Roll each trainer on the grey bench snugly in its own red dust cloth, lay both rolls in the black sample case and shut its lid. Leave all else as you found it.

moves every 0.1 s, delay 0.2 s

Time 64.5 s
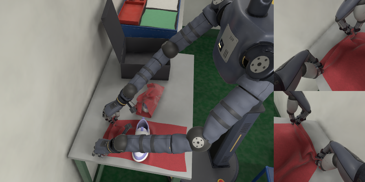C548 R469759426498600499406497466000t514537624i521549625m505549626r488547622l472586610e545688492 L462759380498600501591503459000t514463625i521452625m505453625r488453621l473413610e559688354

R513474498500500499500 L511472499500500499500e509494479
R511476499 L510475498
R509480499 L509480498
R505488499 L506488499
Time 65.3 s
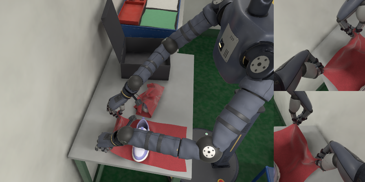C548 R475746425499600500406499466000t514537624i521549625m505549626r488547622l472586610e546688499 L468745379499600501591501459000t514463625i521452625m505453625r488453621l473414610e564685344

hold
hold
R506495499 L506494499
R512489498 L512488498
R519484497 L519483497
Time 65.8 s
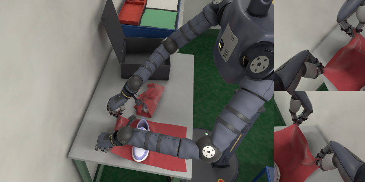C548 R475745425499600500406499466000t514537624i521549625m505549626r488547622l472586610e546688500 L468745379499600501591501459000t514463625i521452625m505453625r488453621l473414610e565685343

R524481496 L525481496
R527481497e503502510 L529481496
R530483497e503503510 L531483496
R532488497 L533487497
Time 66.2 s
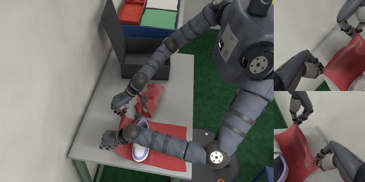C548 R484738424499600499406499466000t514537624i521549625m505549626r488547622l472586610e548690504 L476737378499600501591502459000t514463625i521452625m505453625r488453621l473414610e573684334

R533492497 L534491497
R533495497 L535496497
R531499498 L535501497
R527502499 L534506498499500499500
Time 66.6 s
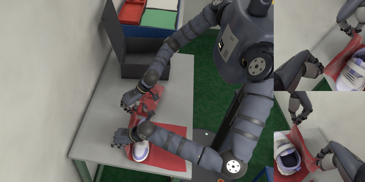C548 R498733422499600499406499466000t514537624i521549625m505549626r488547622l472586610e551693507 L491732377499600501591502459000t514463625i521452625m505453625r488453621l473414610e584682326

R523504499500500499500 L531510498
R518506499 L527514498
R514506499e504502501 L523517498
R511504499501500499500 L518517498
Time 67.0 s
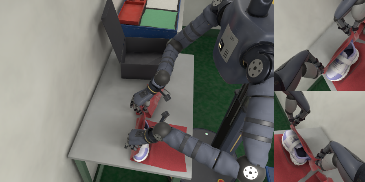C548 R509734422499600499406499466000t514537624i521549625m505549626r488547622l472586610e556696508 L505735375499600500591501459000t514463625i521452625m505453625r488453621l473414610e595680321

R508502499 L513515498
R506502499 L508512498
R504501499 L505508498
hold
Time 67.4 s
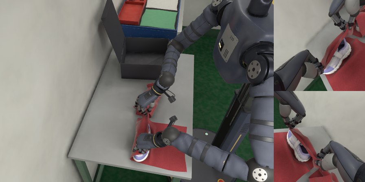C548 R513736421500600500406500466000t514537624i521549625m505549626r488547622l472586610e557697508 L512742375499600500591501459000t514463625i521452625m505453625r488453621l473414610e600680320

L501501500
hold
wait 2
R501499500t504529486i499486493m499492495r499503501 L502500500t504467484i498515493m499505496r499497501
R503499500t502506497i500507501m498512500r498515502l500503500 L503500499t502492496i500490502m498486501r498483503l500498500
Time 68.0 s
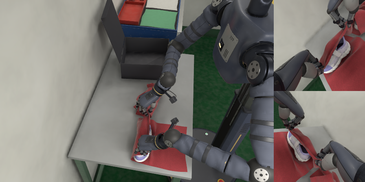C548 R514736421500600500406500466000t514537624i521549625m505549626r488547622l472586610e557697508 L513743374500600500591500459000t514463625i521452625m505453625r488453621l473414610e600680320

R506499499t501477501i501531502m499536502r498532502l500504499 L505499499t501523500i500469502m499462503r499466502
R507499499t501465501i501537500m501536501r500535501l501502500 L508498499t501535500i500466500m500462501r498463500l500496499
R510499498t500466501m501522499r499523499l501501500 L511498498t500535501m501477499r500479499
R514499498t500483499i500518497m501510497r501508498 L515498497t500518499i500485498m501490497r501494499l500497499
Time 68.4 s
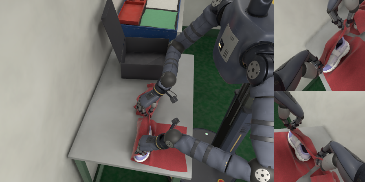C548 R515736421500600500406500466026t515529625i521567627m503572628r486570624l472589609e558697508 L514743374500600500591500459025t515470625i521432628m503428628r486428624l472412609e602679319

R518498497t500495499i500511497r501506498l500502499 L519498497r502496498
R521497496t500499500i500503499 L523496497t500501499
R522492496i500498501 L523490496
R523488497i500496501 L522485496500501499500
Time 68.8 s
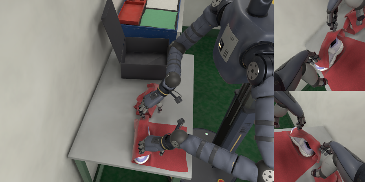C548 R522735420500600500406500466071t515504624i521593624m504588625r487587622l473589609e560699507 L521742373499600500591500459070t515496624i521411625m504412625r487413622l472408608e607675315

R523487496500499500500e501502496 L519483497500504499500
R524489495500497500500 L517484498500507500500t500500501
R527499493500494500500 L514490498500511500500
R531512492500491500500 L512498498500515500500
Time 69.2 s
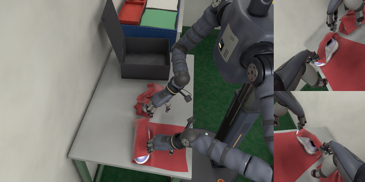C548 R532730418500600500406500465070t515504624i521590625m504589625r487590622l473588609e562701506 L530736371500600500590500456070t515496624i521411625m504411625r488411621l472408608e611664309

R535524491500490500500 L511505498500517500500
R538531491500489500500 L513509498501518500500
R538533491500488500500e514506504 L517513497501517500500
R535531491500489500500e511504503 L522517496500516500500
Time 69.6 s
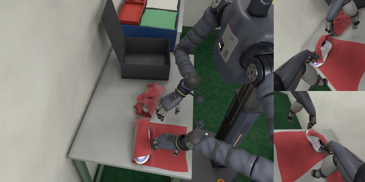C548 R546737414500600500412500453070t515504624i521590625m504589625r487590622l473588609e568704506 L536736370499600500578501437070t515496625i521411625m504411625r488411621l472408608e609656306

R529526493499491500500 L529523496500515500500
R522520495499493500500 L534526496500514500500
R512511497 L531524495500511500500
R504504499 L524519496500508500500
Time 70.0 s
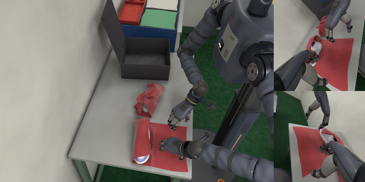C548 R559749411499600499420499440070t515504624i521590625m504589625r487590622l473588609e573706507 L546744369499600501561501421070t515496625i521411625m504411625r488411621l472408608e610652305

L513511498
hold
L501500501
hold
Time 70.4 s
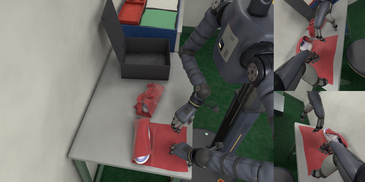C548 R561751410499600499421499439070t515504624i521590625m504589625r487590622l473588609e573706507 L555751367499600501553501415070t515496625i521411625m504411625r488411621l472408608e611651305

hold
hold
R497505501500499500500 L498508500500499500500
R494510501500498500500 L497516499500498500500
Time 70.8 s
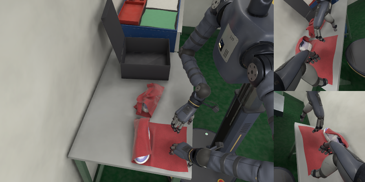C548 R561751410499600499421499439070t515504624i521590625m504589625r487590622l473588609e573706507 L555751367499600501553501415070t515496625i521411625m504411625r488411621l472408608e611651305

R493515501500498500500 L497521499500498500500
R494516501500498500500 L497520500
R496516501 L499517500500499500500
R498514501500499500500 L500513500
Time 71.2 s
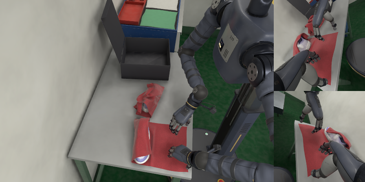C548 R559756411499600500423499437070t515504624i521590625m504589625r487590622l473588609e573705508 L554759367500600501555501416070t515496625i521411625m504411625r488411621l472408608e611658307

R500512501e499500500 L500507500
R501509500
R500505500
hold
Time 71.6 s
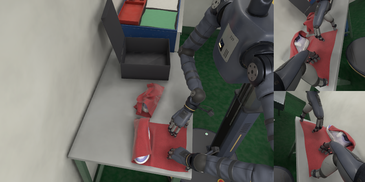C548 R558761411499600499423499436070t515504624i521590625m504589625r487590622l473588609e573706508 L554762367500600501556501417070t515496625i521411625m504411625r488411621l472408608e610661308

Rt501501500
Rm500501500 Lt499500499
Rt501504500i500494500m500496500r500496500l499499500 Lt499497499i500504500m500504500r500505500l501504501
R499502499t501506500m500495500l499498500 L500502501t499495500i500505500m500505500
Ri500493500r500496500l499499499 Lt500493500i500505500r500506500l500506500
R498502499t500506500i500494500m500495500r500495500l500502499 L499502501t500493500i500505500m500505500r500505500l500505500
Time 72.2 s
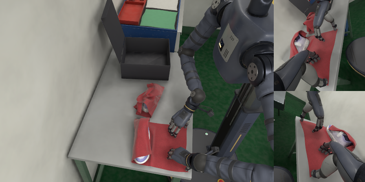C548 R558762411500600499423499436068t514504624i521586625m504588625r487588622l473586610e573706508 L554762367500600501556501417068t515495624i521412625m504412625r488413621l473411609e610661308

R498502499t500506500i500494500m500495500r500495500 L499502502i500505500m500505500r500505500l500504500
R498502499i500495500r500495500l499503498 L499502502t500494500i500505500r500505500l500505500
R498502499t501506500i500496500m500495500r500495500l499508498 L499502502t500494500i500505500m500505500r500505500l500505500
R497502499i500496500m500495500r500495500 L499502502i500505500m500505500r500505500l500504500
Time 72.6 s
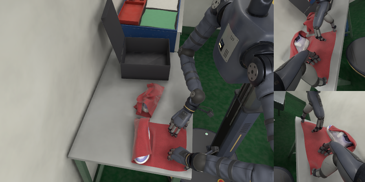C548 R558762410500600499423499436056t514509624i521579625m504583625r487582622l474583611e572706507 L553762368500600501556501417058t514490624i521418625m504417625r488420621l473417609e610662308

R497502499t501506500i500496500r500495500 L499502502t501495500i500505500m500505500r500505500l500505500
R498502499i500496500m500495500r500494500 L499502502t501495501i500505500m500505500r500504500
R498502498t500505500i500496500m500495500r500494500 L499502502t501495501i500505500m499504500r500504500l500504500
R498502498t500505500i500496500r500494500 L499502502t501495500i500505500m499504500r500504500l500505500
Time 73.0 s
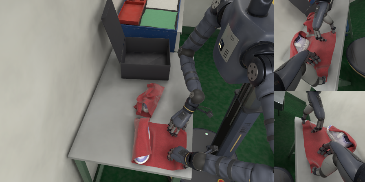C548 R557762409500600500423499436047t515513624i521573625m504578625r487576622l472590609e572705506 L553762369500600501556501417049t514486624i521422625m505423625r488426621l473424609e610662309

R498502498i500496500m499496500r500494500 L499502503501500501500i500505500m500504500r500504500
R498502499499500501500t500504500i500497500m499496500r500494500 L499502503t501494500i500505500m500504500r500504500l500505500
R497502499t501504500i500496500m500496500r500494500 L499502502t500495500i500505500m500504500r500504500l500505500
R498502499t501504500m500496500r500494500 L499502503t500494500i500505500m500504500r500504500l500505500
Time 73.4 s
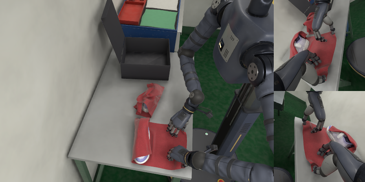C548 R557761408500600500423499436039t514517624i521568625m504573625r487568622l472590609e572705506 L552762370499600501556501417041t515484624i521428625m504428625r488431621l473429609e610663309

R497502498t501505500i500496500m500496500r500494500 L498502503t501494500i500505500m500504500r500504500l500505500
R497502498i500496500m500496500r500494500 L498502503t501494500i500505500m500504500r500504500l500505500
Rt500504500m500496500r500494499 L499502503t501494500i500506500m500504500r500504500l500505500
R498502499499500501500t500504500i501496500m500496500r500494499 L499502503502500501500t501493500i500506500m500504500r500504500l500505500
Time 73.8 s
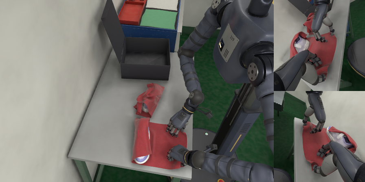C548 R556761408499600499423498436031t515520624i520564625m504568625r487560622l472590609e572705505 L552761371499600501555501417032t514481624i521434626m504433625r488436621l472436609e610664309

R498502498t500504500i501496500m500496500r500494500 L499502503t501493500i500506500m500504500r500504500l500505500
R498502499t500505500i500496500m500496500 L499503503t501493500i500506500m500504500r500504500l500505500
R497502499500501501500i500496500m500495500r500495500 L499503503501500501500t500493500i500506500m500505501r500504500l500506500
R497502499499501502500t501505500i500496500m500495500r500495500 L499503503502500501500t500492499i500506499m500505500r500504500l500506500
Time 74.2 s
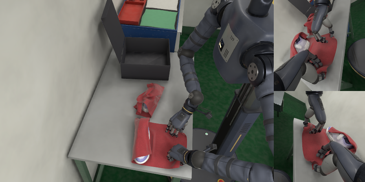C548 R555761407498600498423497436024t514522624i521559625m504563625r487553622l472590609e571705505 L551761371498600502556503417021t515476625i521441626m504438625r488441621l472442609e610664309

R498503499t500505500i500496500m500495500 L499503503t500491500i500507500m500505500r500504500l501506500
Rt500505500i500496500m500495500 Lt501492500m500506500r500504500
R499503500t501505500i500496500m500495500 Lt501493500i500504500m500505500r500505500
Rt501505500i500495500m500495500 Lt501491499i500504499m500506499r500505500
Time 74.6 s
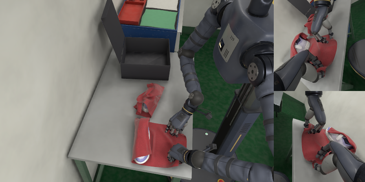C548 R555761406497600497423496436014t514526624i521554625m504557625r487548622l472591609e572706504 L551761372498600503555504417008t514470625i521449625m504444625r488446621l472449610e610664309

Rt501505500i500495500m500495500 Lt501491499m500506499r500505500l500501500
Rt500505500i500495499m500495500 Lt501492500m500505500
Rt500505500m500495500 Lt501491499
Rt500505500 Lt501488497i499503499m500502499
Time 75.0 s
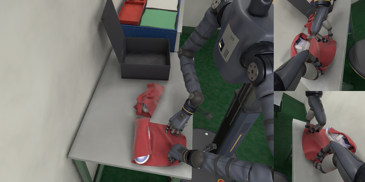C548 R555761406497600497423496436003t515531624i521549625m504550625r488547622l472591609e572706504 L551761372498600503555504417000t514465625i522452625m504451625r488452622l473451609e610664309

Rt500506500 Lt503474490i498511495m501507496
Rt500507500 Lt505463482i497518491m501510494
Rt500508499 Lt506461480i497520490m502511494
Rt501509499
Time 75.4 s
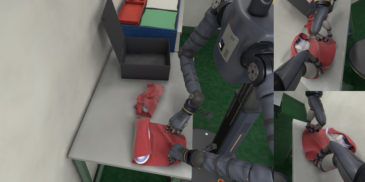C548 R555761406497600497423496436000t514534625i521548625m504547626r488547622l472591609e572706504 L551761372497600503555504417000t514462626i522451625m503452626r488453621l473451609e610664309

Rt501514496i499494498m501497498
Rt503527489i498487494m501493496l500499500
Rt505538481i497480490m501489494l500498501
Rt505539480i496480490
Rm500489494l500498501
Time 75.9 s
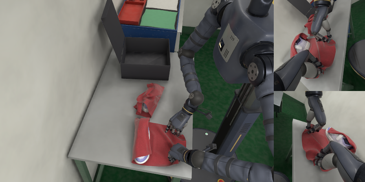C548 R555761406497600497423496436000t515537625i523548625m504548626r488547622l472589609e572706504 L551761372497600503556504417000t514461625i522451625m502454625r488453621l473451609e610664309

Rl501499500
hold
Rl500501500
R499501501 L500500500
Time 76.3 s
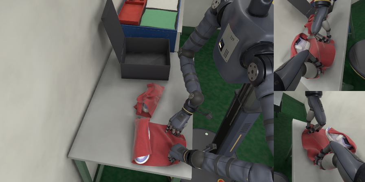C548 R554761406497600497423495436000t515538625i522548625m507548626r488547622l472587610e572706504 L551761372497600504556504417000t514461625i522451625m502454625r488453621l473451609e610664309

R500496501501500499500l500503499 L500496500499500499500
R499489500501500498500 L499488500
R498481500501499498500e490495499 L498480501498500499500
R496474501501499499500e487494499 L496474502
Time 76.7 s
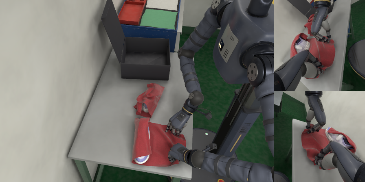C548 R554760407498600498423497436000t515538625i522548625m507548626r488547622l472587610e571705504 L551760372498600503556503417000t514461625i522451625m502454625r488453621l473451609e610663309

R492470501501500499500e487494499 L492469502
R489471501e488494499 L489470501
R489475501 L489474502
R493484501 L493483502
